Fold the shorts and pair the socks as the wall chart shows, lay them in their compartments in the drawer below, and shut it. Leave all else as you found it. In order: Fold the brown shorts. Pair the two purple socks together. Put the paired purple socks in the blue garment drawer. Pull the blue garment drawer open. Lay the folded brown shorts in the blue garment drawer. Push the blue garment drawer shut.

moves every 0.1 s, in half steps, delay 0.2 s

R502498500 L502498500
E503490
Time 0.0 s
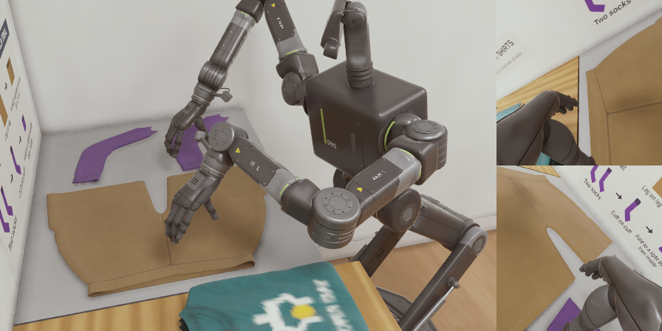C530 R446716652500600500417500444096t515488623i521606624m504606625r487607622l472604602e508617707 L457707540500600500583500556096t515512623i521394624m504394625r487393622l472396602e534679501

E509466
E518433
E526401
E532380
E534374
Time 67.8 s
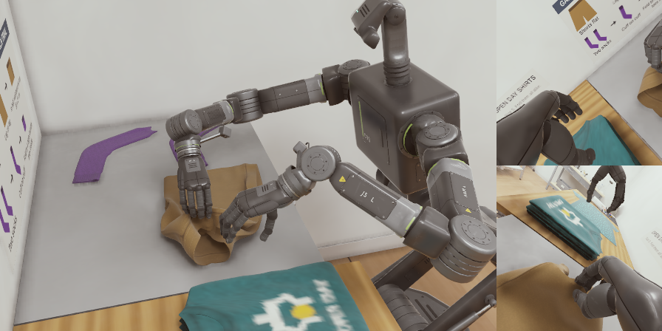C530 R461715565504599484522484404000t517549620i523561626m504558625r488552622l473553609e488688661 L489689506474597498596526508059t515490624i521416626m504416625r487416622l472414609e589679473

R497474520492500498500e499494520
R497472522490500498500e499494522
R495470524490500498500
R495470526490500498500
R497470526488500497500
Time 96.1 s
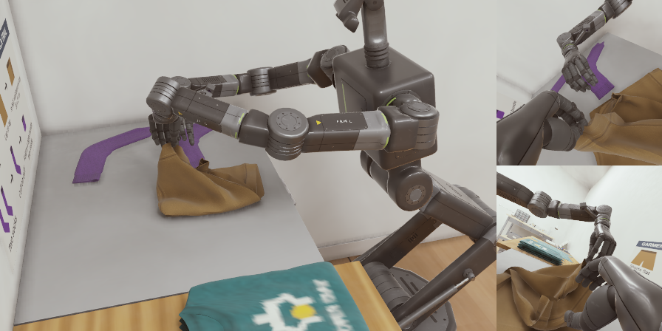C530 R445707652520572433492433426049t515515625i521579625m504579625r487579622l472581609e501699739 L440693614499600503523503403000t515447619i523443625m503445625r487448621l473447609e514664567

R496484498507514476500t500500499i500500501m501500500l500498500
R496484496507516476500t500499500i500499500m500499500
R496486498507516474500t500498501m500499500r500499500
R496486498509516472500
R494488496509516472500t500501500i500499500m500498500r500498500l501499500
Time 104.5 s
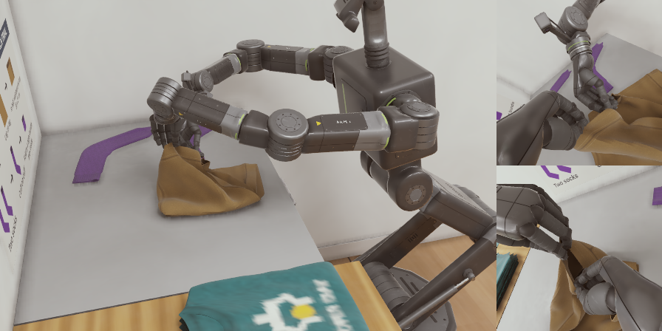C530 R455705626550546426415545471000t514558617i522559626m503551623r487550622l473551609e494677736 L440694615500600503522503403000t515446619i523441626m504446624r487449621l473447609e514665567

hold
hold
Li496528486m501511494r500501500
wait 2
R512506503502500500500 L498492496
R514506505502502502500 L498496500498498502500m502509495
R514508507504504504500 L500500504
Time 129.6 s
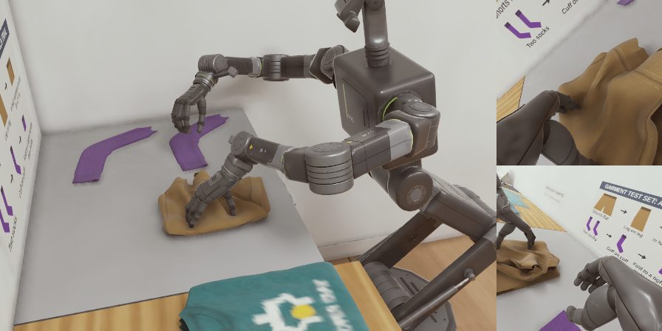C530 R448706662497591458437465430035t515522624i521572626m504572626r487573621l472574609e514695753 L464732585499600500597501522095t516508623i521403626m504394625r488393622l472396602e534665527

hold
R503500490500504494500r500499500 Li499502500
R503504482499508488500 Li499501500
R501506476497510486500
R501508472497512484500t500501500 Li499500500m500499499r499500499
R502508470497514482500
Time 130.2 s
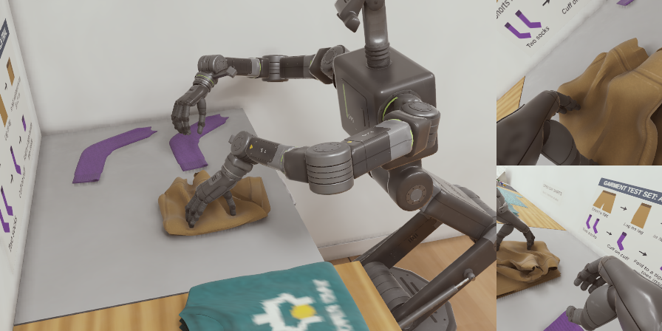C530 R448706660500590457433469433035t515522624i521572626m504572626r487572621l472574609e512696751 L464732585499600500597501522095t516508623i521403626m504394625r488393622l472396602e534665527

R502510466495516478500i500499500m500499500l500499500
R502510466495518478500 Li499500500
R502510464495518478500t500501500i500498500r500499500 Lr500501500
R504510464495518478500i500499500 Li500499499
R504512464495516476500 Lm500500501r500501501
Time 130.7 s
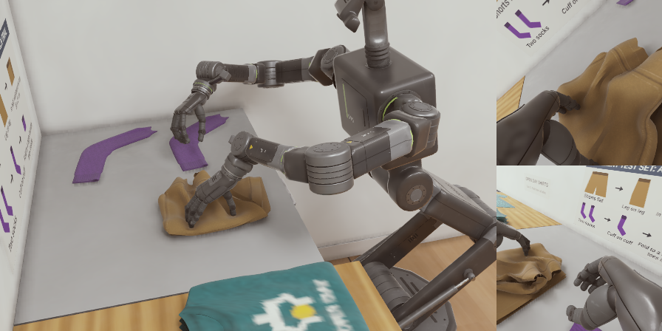C530 R448709652511587453419480445033t515523624i521571626m504571626r487572621l472573609e507700745 L464732585499600500597501522096t515508623i520402626m504393625r487393621l472396602e534665527

R502512466495516478500
R502512466497516478500m500499500 L502504496
R504510470497514480500 Li500501500r501500500
R503510472497514482500 Lt500499500i500502501
R501506476497512486500 Li500503501m500501500
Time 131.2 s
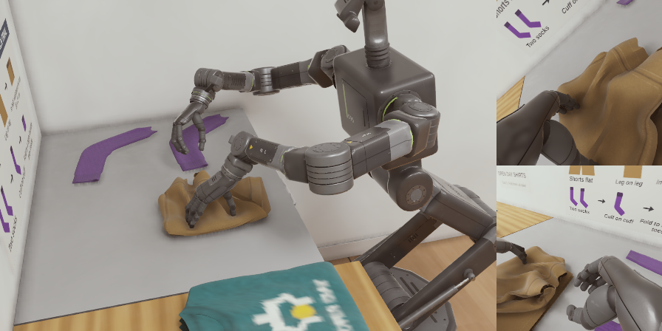C530 R449713642522582447409497458032t515523625i521570626m504570625r487571621l472573609e503703738 L464732585499600500597501522096t515508623i521401625m504393625r487393622l472396602e534665528

R501504480497510488500 Li499504501
R503502486
Li499504501
R502498498500500500500 Lt499499500
R502498500 Lr499500500
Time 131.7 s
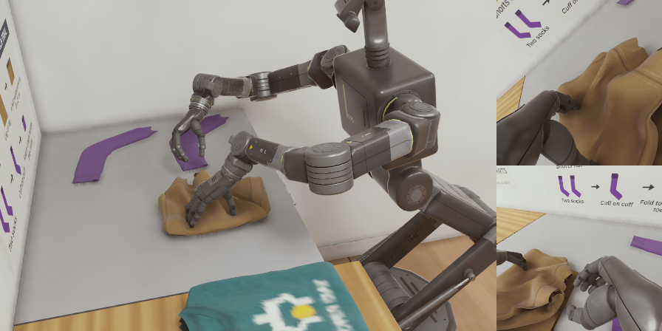C530 R449715637526578443406506466032t515523624i521570626m504570625r487571621l472573609e501705735 L464732585499600500597501522096t516509623i521402626m504394625r488393622l472396602e534665528

Li500504501
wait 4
Lr500499500
hold
Li499503501m499500501
hold
Li499502500
hold
Li500500499
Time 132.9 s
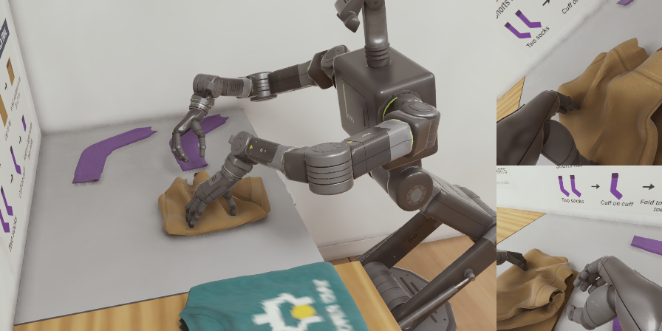C530 R449715638526578442406506466032t515523625i521570626m504570625r487571621l472573609e501705735 L464732585499600500597501522095t516508623i520403627m504394626r487393622l472396602e534665528

hold
Li500501500m500500499
hold
Li500503501
hold
Li500504501
R502500494
R503504488 Lt499499501i500504501m500500501
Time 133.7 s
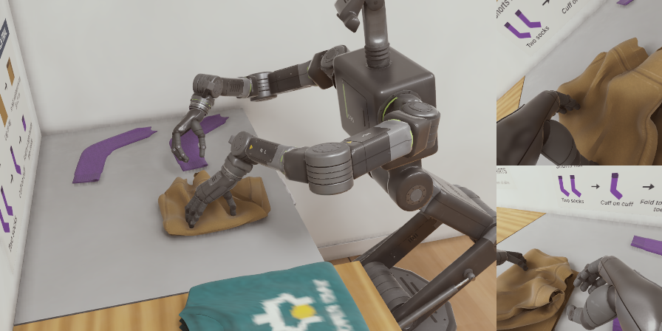C530 R449715638526578442406506466032t515523624i521570626m504570625r487571621l472573609e501705735 L464732585499600500597501522096t516509623i521402626m504393625r487393622l472396602e534665528

R505508482
R505510480m500501500 Li499505501
R505512480 Lt499499500r500501500
R505514480
R507514480 Li500504501
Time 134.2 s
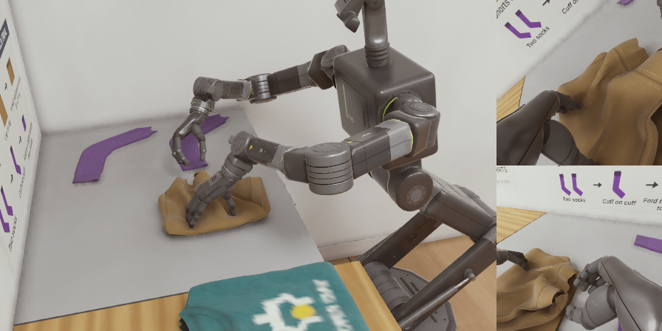C530 R449717634526578442406506466032t515523624i521570626m504570625r487571621l472573609e500706732 L464732585499600500597501523095t516508623i521403626m504394626r487393622l472396602e534665528

R507516480
R507516482 Lr500499500
R509514484
R509512486e498502496 Li500503500m500500499
R507512486 Li500502500
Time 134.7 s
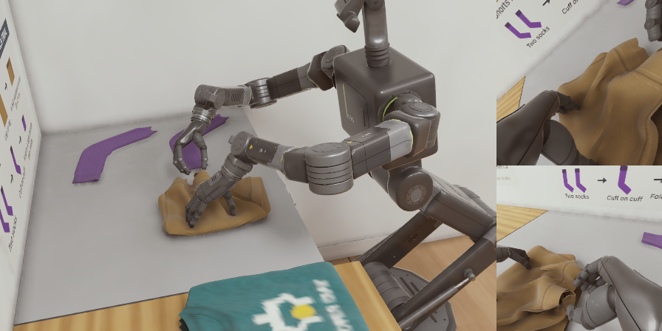C530 R450722629526578443406506466032t515523624i521570626m504571626r487571621l472573609e500709730 L464732585499600500597501523095t516509623i521403627m504394626r488393622l472396602e534665528

R504512490
R506510492
R504506494
hold
Li499503501m500500501
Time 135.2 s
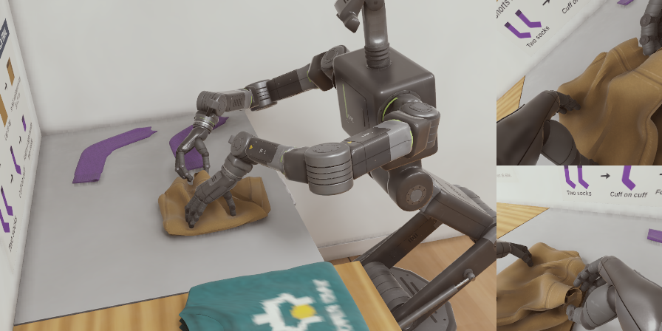C530 R452725627526578443406506466032t515523624i521570626m504571626r487571621l472573609e500710729 L464732585499600500597501523095t516509623i521403626m504394625r488393622l472396602e534665528

Rt500501500i500498500m500498500r500499500l501499500 Li499504501
Rt500504499i500497499r500494500l501494500 Lr500500499
Rt500501500i500498500m500499500r500496500l500496500
Rt500505500i500495500m500495500r500496500l500496500
R504498500m500495500r500497500l500497500 Li500503500
Rt500504500m500495500r500498500 Lr500500501
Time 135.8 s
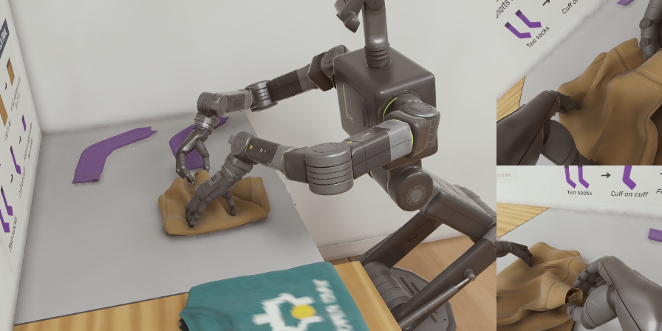C530 R452725627526578443406506466028t515526624i521567625m504569625r487566621l472569609e500710729 L464732585499600500597501523095t516509623i520403626m504394626r488393621l472396602e534665528

Rt501511497i499494498m500497498r500494500l500494500
Rt502521493i499488496m500495497r500494500l500494500 Lm500499500
Rt502522492i499488496m500494498 Li500503501
Rt503527487i500485494m500492497
Rt504529483i499481492m500491497r500498500l500498500 Li500504501
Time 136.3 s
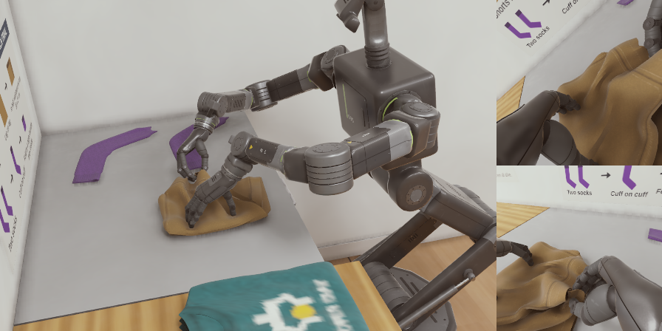C530 R452725627526578443406506466003t516541621i520557623m504561623r487560621l472562610e500710729 L464732585499600500597501523095t516509623i521403626m504394626r488393622l472396602e534665528

R504496500t505529482i499480491m500492497r500498500l500498500
Rt505529482i500478491m501492498r500497500l500497500
R504498500t506529482m501492497
Rt506530482i501476490m501491497r500497500l500497500
Rt506531480i501475489r500497500l500497500
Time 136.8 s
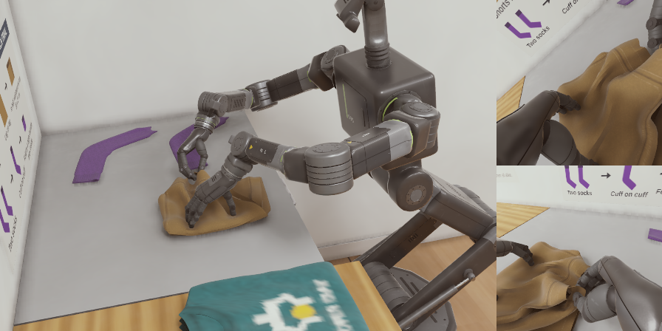C530 R452725627526578443406506466000t515545620i518558624m504556623r487556621l472558609e500710729 L464732585499600500597501523095t516509623i521403626m504394626r488393622l472396602e534665528

R504498498t506532480m500490496 Li499504501m499500499
Rt505532480i498474488r500498500l500498500
Rm501490496r500498500l500498500 Lr499500499
R502498500t504532480i497473488
Rm501490495 Li500503500
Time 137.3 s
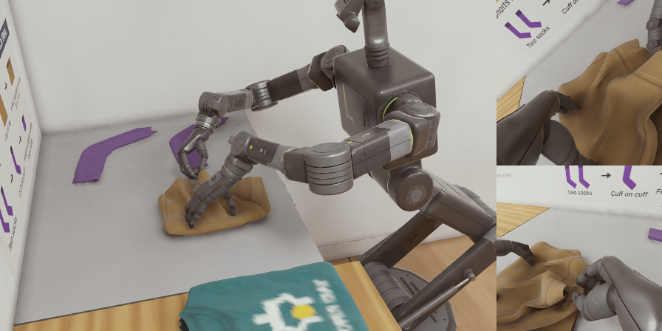C530 R453725627526578442406506466000t517546620i522558625m503554623r487553621l472555610e500710729 L464732585499600500597501523095t516509623i520404627m504394625r488393622l472396602e534665528

Rt504533479r500499500l500499500 Lr500499500
Ri497472487m500489495r500498500l500499500 Li500502500m500499501
Rt505534478l500498500
Ri497471486m502489495
Rt504535478r500499500 Li500503501
Li500504501r500500501
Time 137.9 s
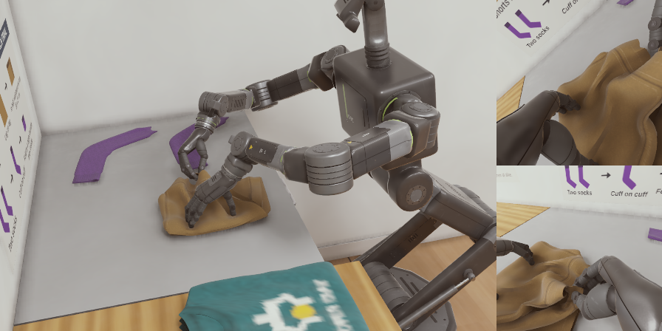C530 R453725627526578442406506466000t517546621i522558626m503553624r487550622l472552610e500710729 L464732585499600500597501523095t516509623i520403626m504393625r487393621l472396602e534665528

Rt504535477m501489494
Ri496470486l501499500
hold
hold
R508498508i496470485r500499500 Lr501500500
R515498521
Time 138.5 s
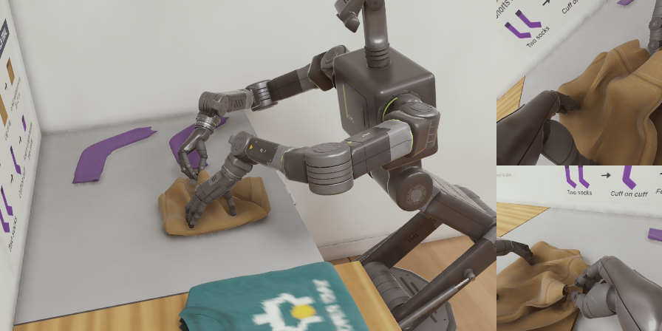C530 R453725627526578443406506466000t518546622i523558627m505553625r487549622l473550610e500710729 L464732585499600500597501523095t516509623i521403626m504393626r487393622l472396602e534665528

R519498527 Lm501500500r500500499
R519496527500502500500
R519498523498506502500 Li500503501
R517500519498512502500
R517498517496516502500
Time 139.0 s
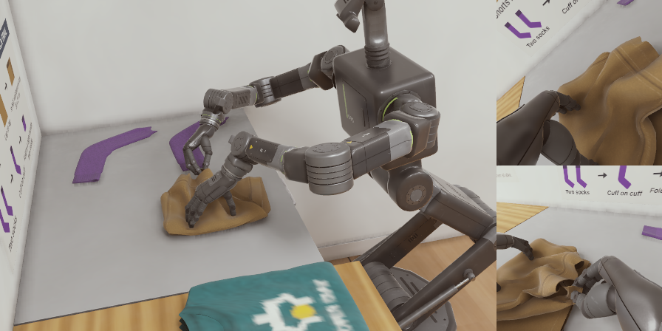C530 R457725633524577441405505468000t518546622i523558627m505553625r487548622l473550610e505709736 L464732585499600500597501523095t516509623i521403626m505394625r488393621l472396602e534665527

R517496513494518502500 Lm499500499
R515500513496518500500 Li500502500
R513500511496518500500 Li500501500
R512500509496518502500 Li499500499m500499500
R512500509496516502500 Li499500500
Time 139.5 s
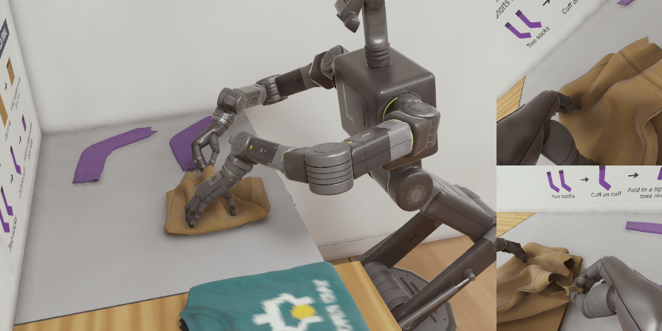C530 R460725636513575435401503483000t518546622i523558627m505554625r487548622l473550610e510711741 L464732585499600500597501523095t516509623i521404627m504394625r488393621l472396602e534665527

R510500506496516500500 Lr499500501
R506500504496514500500 Lm499500501
R504500502498512502500
R504498502498510502500
R504498502498508500500
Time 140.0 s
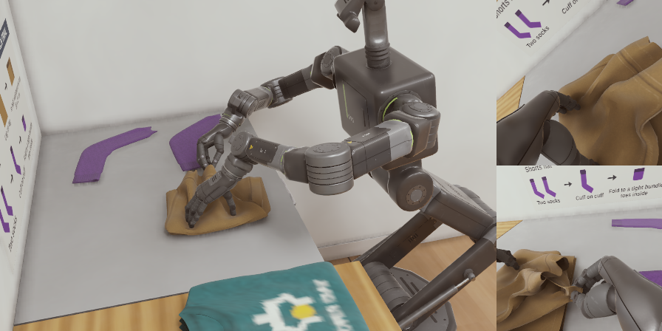C530 R461726638503573431400501497000t518546622i523558627m505554625r487548622l473550610e514714742 L464732585499600500597501522095t516508623i521403626m504393625r487393622l472396602e534666528

R502498502 Lr500501500
Li500500499
hold
Li500499500r500500499
Li500501501
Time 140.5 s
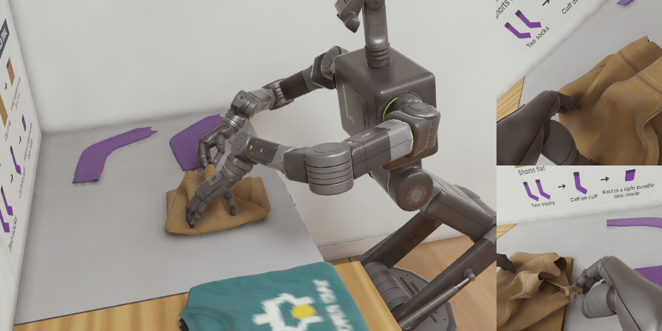C530 R462726638500572430400501501000t518546622i523558627m505554625r487548622l473550610e514715742 L464732585499600500597501522095t516508623i521403626m504394626r488394622l472396602e534666528

hold
Lm500501500
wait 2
Lr499500501
hold
Li500500499
hold
Lt498499500i500499500r500499500
Li500501501m500499500
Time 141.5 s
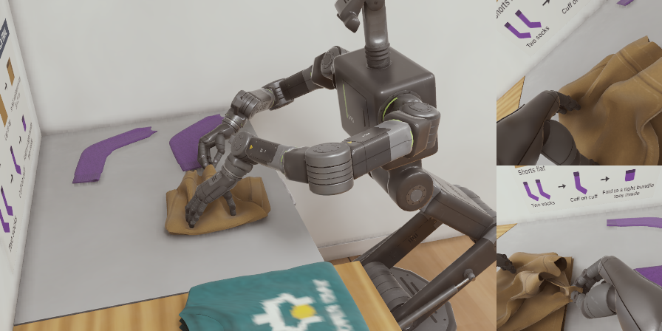C530 R462726638500572430400501501000t518546622i523558627m505554625r487548622l473550610e514715742 L464732585499600500597501522095t516508623i521403626m504394625r487393622l472396602e534666528

hold
hold
Li499501500m500501500
hold
hold
Lr500500499
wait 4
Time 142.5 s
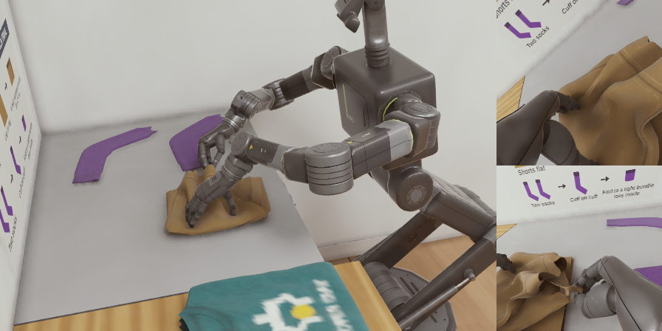C530 R462726638500572430400501501000t518546622i523558627m505554625r487548622l473550610e514715742 L464732585499600500597501522095t516508623i521403626m504394625r488393622l472396602e534666528

hold
hold
hold
Lr500500501
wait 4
Lm499500501
hold
Lr499500499
hold
hold
Lt498497501i500502501m500505500r500502500l500502501
L502498496t498499500i500501500m500501499r500501500l499500500
L502490496t498496501i500503501m500504500r500504500l500502501
L502484496t498499500i500500499m500501500r500501500l500499500
L500478496500500498500t499497501i500501501m500503500r500502500l500501501
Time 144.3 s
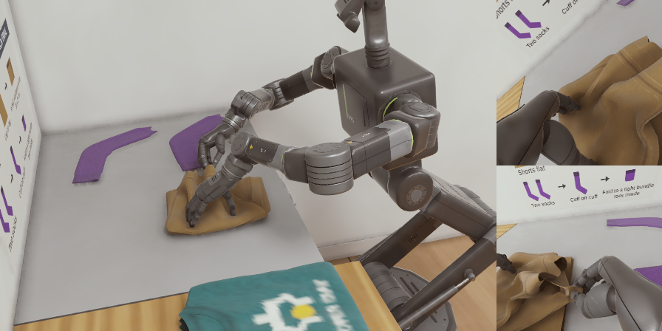C530 R461726638500572430400501501000t518546622i523558627m505554625r487548622l473550610e514715742 L464731585499600500597501522093t515508623i521404627m504395625r487395621l472397603e534665527

L500474498t500501500i500495499m500501500r500499500l501500500
L500472500t501501501i500494499m500501500r500501500l500501501
L500474500t501503500i500495498m500499500
L498476500t501500501i500497499m500501500r500502500l500501501
L498476500500500498500t501500500
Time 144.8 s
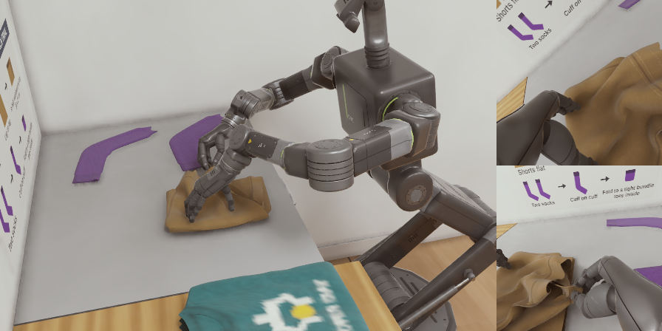C530 R461726638501572430400501501000t518546622i523558627m505554625r487548622l473550610e514715742 L464726585500600500597500522093t514507624i521401626m504398625r487396621l472398604e535662527

L496476500500500496500t500497500i500497499m500502500r500504500e498482506
L490474501502500494500t500497500i500498499m500503500l500502501e493480512
L482476505502500492500t500496500m500505500r500505500l500503502
L473474511503500490500
L467476512503500490500i501500498m500505500r500505501l500504502
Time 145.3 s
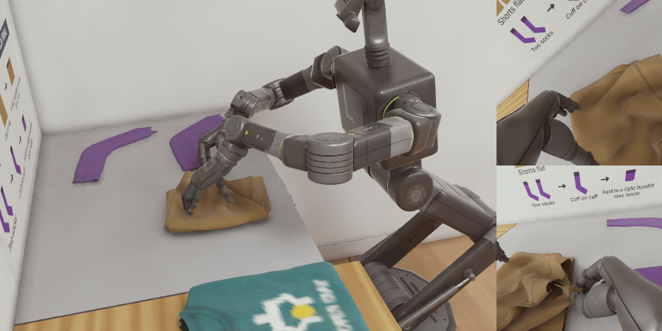C530 R461726638501572430400501501000t518546622i523558627m505554625r487548622l473550610e514715742 L462720585504600501597496522089t515506624i520403627m504400625r487401621l473401605e534658529

L463476514502500492500i501503498m500504500l500502501
L459476516502500492500t500498499i500494498m500505500r500505500l500502501
L455478518503500490500t500496500i500490499m500504500r500504500l500503501
L455482520503500490500t500495500m500505500r500504500l500504502
L461486522500500492500t500495500m500504500r500504500
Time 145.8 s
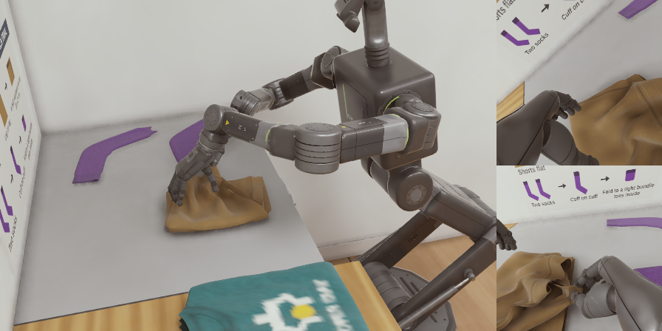C530 R461726638501572431400502501000t518546622i523558627m505554625r487548622l473550610e514715742 L452714589513599503597487522082t515502624i521401625m504408625r487408622l473405607e526657539

L465488522500500492500t500496500m500505500r500505500l500506501
L471492523502500492500t500496500m500504500r500504500l500504501
L475498521502500492500t500496500m500505500r500505500l500503500
L477500519502500492500t500496500m500504500r500504500l499499499
L479502519502498492500t500496500m500505500r500505500l499498499
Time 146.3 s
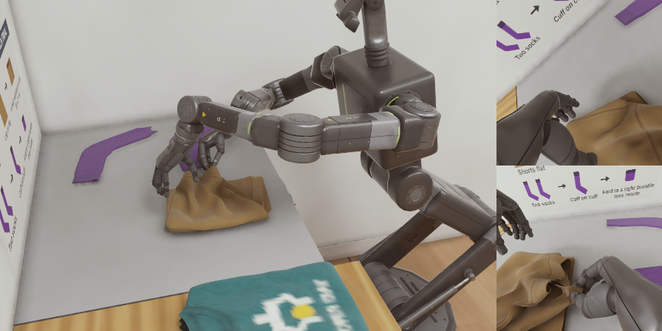C530 R461726638501572430400502501000t518546622i523558627m505554625r487548622l473550610e514715742 L442712595522597505595477522075t515495624i521396625m504414625r487414622l473416611e519658553

L481504519502498494500t500496500l499497498
L481504517502500494500t500496500m500504500r500504500l499499498
L483506515500500494500t500496500m500503500l499495499
L485508517500500494500t500496500m500504500r500504500l499493498
L487510517502500494500t500496500
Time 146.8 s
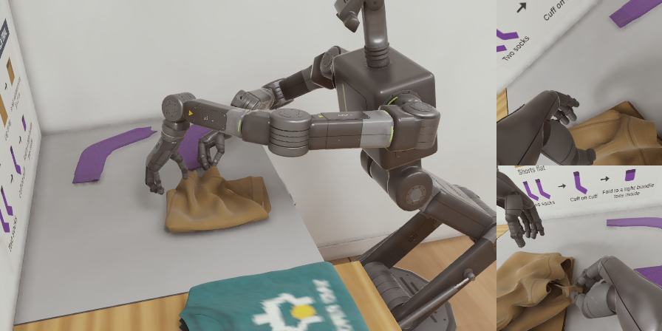C530 R461726638501572431400502501000t518546622i523558627m505554625r487548622l473550610e514715742 L436713600529595507593470522066t515489624i521396625m504421625r487420622l473417611e515661565

L487510515502500494500t500496500m500504500r500504500l500497499
L487510513500500494500t500496500m500502500
L489510513500500494500m500503500r500503500
L491510514502500496500t500497500
L495508512502500498500t499497500
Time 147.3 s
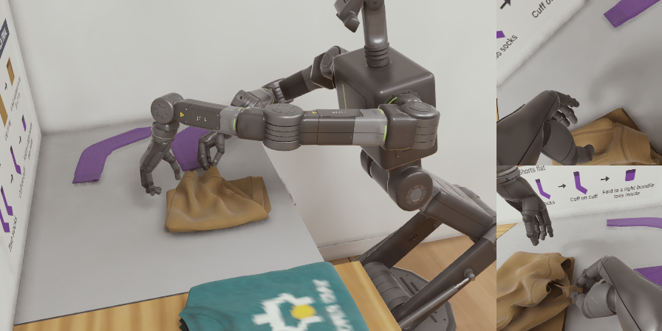C530 R461726638501572431400502501000t518546621i523558627m505554625r487548622l473550610e514715742 L432716605535593508591464521058t516484625i521396625m504426625r487425622l472411609e512665581

L500506506e501512564
Lt500501500i500503501r500492500
L506500498t501490498i500509502m500503499l500499500
Lt500499500i500504501m499500500r500501500l500501500
L506496498500500500500t500499500i500506500m500499500l500506500
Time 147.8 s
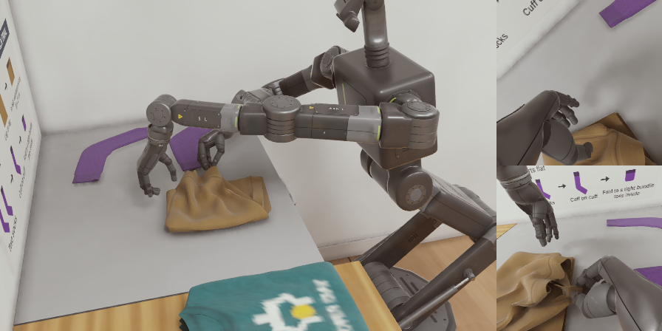C530 R461726638501572430400501501000t518546621i523558627m505554625r487548622l473550610e514715742 L431718607537592509590462521054t515481625i521397625m504427625r487423622l472411609e512667592

Li500508499r500505500l500511500
Li500509499r500502500l500511500
Li500509499r500501500l500504500
Li500511500l500504500
Li500512500
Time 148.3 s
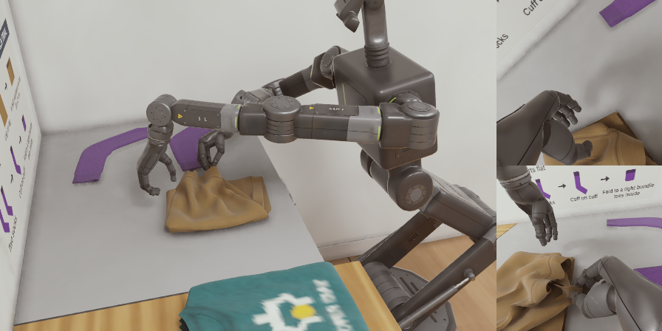C530 R461726638501572430400502501000t518546621i523558627m505554625r487548622l473550610e514715742 L431718607537592509590462521045t515479624i521411625m504427625r488426622l473422609e512667592

Ll500502500
Lt501482496i500507499m500505499
L506500502t501484497e503502522
L506502508t500495499i500501500m500501500r500499500l500499500e504502530
L507506516t499515502i500496501m500492501r500495500l500495500e503506526
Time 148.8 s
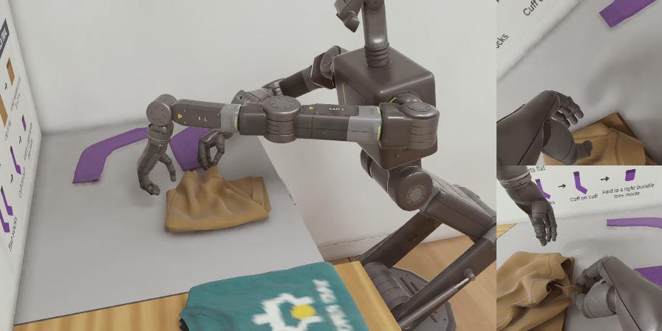C530 R461726638501572430400502501000t518546621i523558627m505554625r487548622l473550610e514715742 L431718607537592509590462521028t516470623i521425625m504429625r488426622l473424609e513667594

L505510518t499523503i500492501m500487501r500492500l500493500
L505512520500500502500t500513501i500499500m500495500r500498500l500498500
L505514516t500510500i500496500m500494500r500495500l500495500e499510480
L509518514500502502500t500510500i500492500m500492500r500492500l501494500e494514460
L510522508e496514464
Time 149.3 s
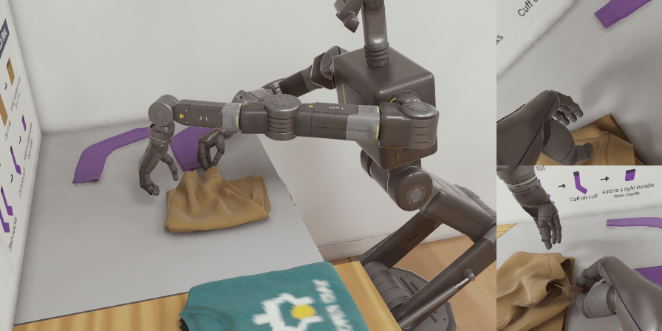C530 R461726638501572430400502501000t518546621i523558627m505554625r487548622l473550610e514715742 L431721612537593509590462521048t515484624i521422625m504421625r488421622l472419609e513669596

L510520506t500502500i500498500m500498500r500498500l500499500e497514480
L510522504t500501500i500499500m500499500r500499500l499498500e499514488
L510518504e499512490
L508518502i500499500m500499500e500512496
L506512500e500510500
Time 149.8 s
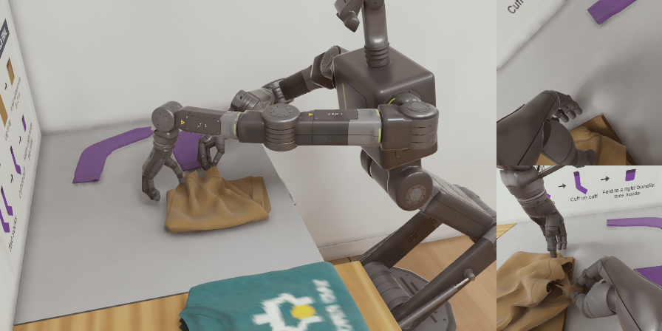C530 R461726638501572430400502501000t518546621i523558627m505554625r487548622l473550610e514715742 L432727614536593508590463520063t515492624i521414626m504414625r488414622l472412609e512672589

Le500504504
L504498498l500499500
hold
hold
Li500499500r500504500l500504500
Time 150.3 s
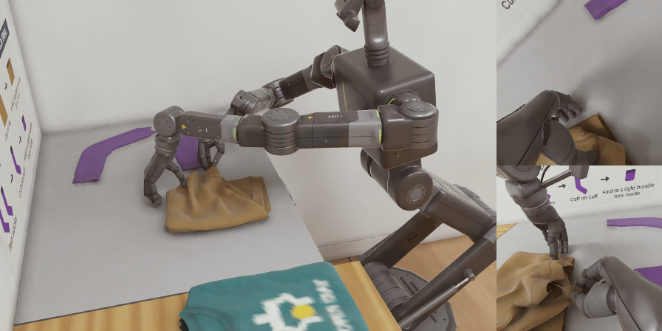C530 R461726638501572430400502501000t518546621i523558627m505554625r487548622l473550610e514715742 L433729615536593508590463520064t515493624i521414626m504414625r487413622l472411609e512673588

Lt501490500i500504500m500503500r500506500l500506500
Lt500498500i500501500m500502500r500501500l500499499
Lt500494500i500503500m500502500r500503500l500501499
Lt500502500m500501500r500499500l500498499
Lt500501500
Lt500499500i500503500m500504500r500501500l500502500
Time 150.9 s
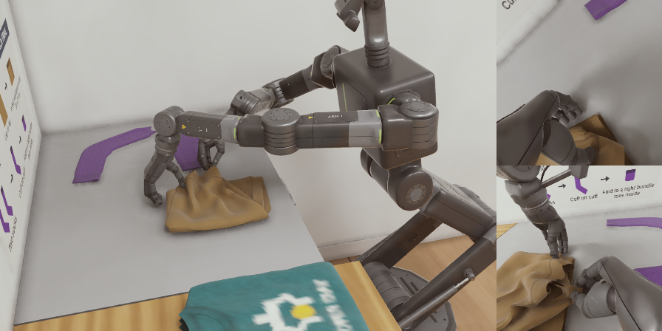C530 R461726638501572430400502501000t518546621i523558627m505554625r487548622l473550610e514715742 L433729615536593508590463520057t515488624i521416626m504416625r487418622l472415609e512673588

Lt500492500i500503500m500502500r500504500l500505500
Lt500498500i500501500m500502500r500502500l500502500
Lt500493499i500504499m500503499r500505500l500504500
Lt501486498i500509499m500506499r500506500l500505500
Lt500501500i500501500m500501500r500502500l500502500
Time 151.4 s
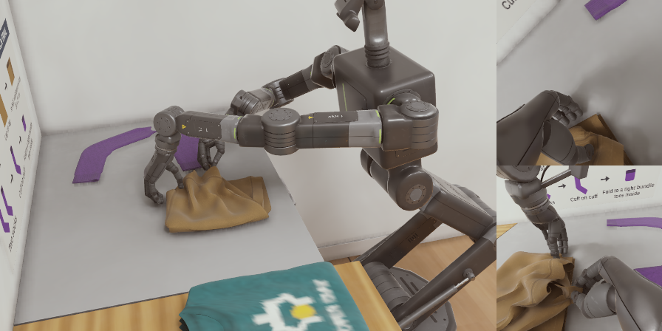C530 R461726638501572430400502501000t518546621i523558627m505554625r487548622l473550610e514715742 L433729615536593508590463520049t515484624i521420625m504419625r488420622l472419609e512673588

Lt500504501i500500501m500501501l500499500
hold
Lt500501500i500501500m499500500r500503500l500503500
Lt500492499i500504499m500502499r500505500l500506500
L504498500t500497500i500504500m500503500r500503500l500501500
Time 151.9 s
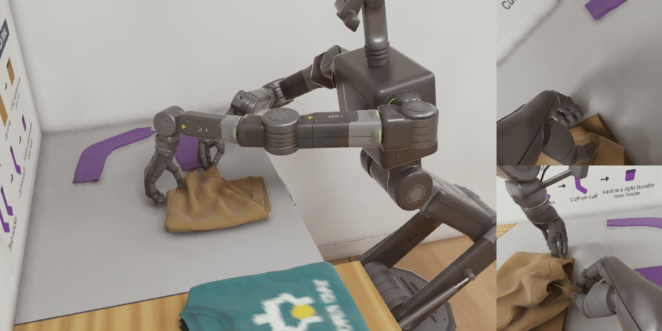C530 R461726638501572430400502501000t518546621i523558627m505554625r487548622l473550610e514715742 L433729615536593508591463520045t515483625i521423626m504422626r487423622l472421609e512673588

Lt500497500i500504500m500505500r500502500l500502500
Lm500505500
Lt500489498i500506499m500502499r500504500l500505500
L506498498t502477494i500512497m500505498r500505500l500505500
Lt500499500i500503500m500504500r500503500l500503500
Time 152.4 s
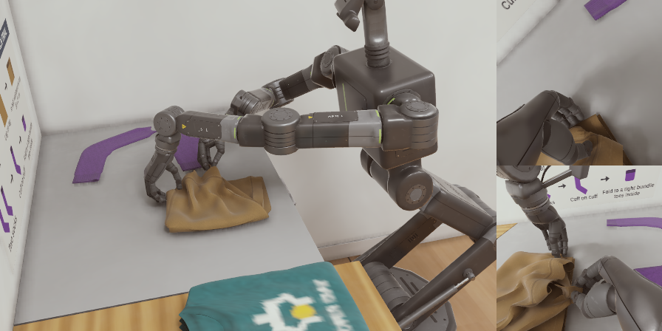C530 R461726638501572430400502501000t518546621i523558627m505554625r487548622l473550610e514715742 L433729615536593508591463520033t515476624i521429625m504428625r488428622l472426609e512673588

Lt500495499i500504500m500504500r500505500l500505500
Lt501489496i500507498m500506499r500505500l500505500
Lt503474489i499515495m500508497l500505500
Lt502479491m500507498r500504499l500504500
L504498498500498500500t503479489i500513495m500508498l500503500
